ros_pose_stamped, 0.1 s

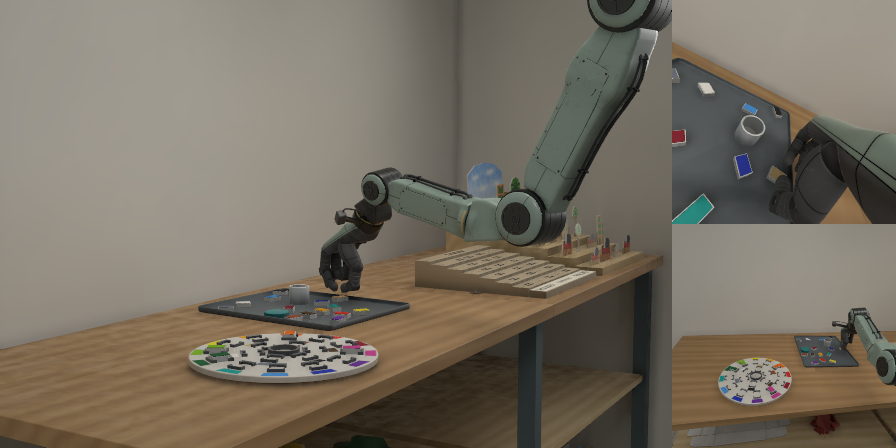R 722 -90 22, 0 0 -100, 94 -35 0, 8, tips 22 37 128, 24 76 131, 8 53 89, -13 48 79. Base. Camera -444 1566 364, 58 -81 -10, -82 -58 0
pose: {position: {x: 0.7216, y: -0.0899, z: 0.0224}, orientation: {x: 0.822, y: 0.570, z: 0.001, w: 0.001}}
gripper: {position: 0.0079}
thumb: {thumb_x: 0.0225, thumb_y: 0.0370, thumb_z: 0.1282}
index: {index_x: 0.0238, index_y: 0.0756, index_z: 0.1311}
middle: {middle_x: 0.0083, middle_y: 0.0525, middle_z: 0.0893}
ring: {ring_x: -0.0135, ring_y: 0.0484, ring_z: 0.0794}
base: {forward: 0.0000, left: 0.0000, turn_left: 0.000}

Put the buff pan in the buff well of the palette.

pose: {position: {x: 0.7222, y: -0.0908, z: 0.0133}, orientation: {x: 0.819, y: 0.573, z: 0.001, w: 0.000}}
gripper: {position: 0.0084}
thumb: {thumb_x: 0.0225, thumb_y: 0.0371, thumb_z: 0.1282}
index: {index_x: 0.0239, index_y: 0.0756, index_z: 0.1310}
middle: {middle_x: 0.0083, middle_y: 0.0525, middle_z: 0.0894}
ring: {ring_x: -0.0135, ring_y: 0.0484, ring_z: 0.0795}
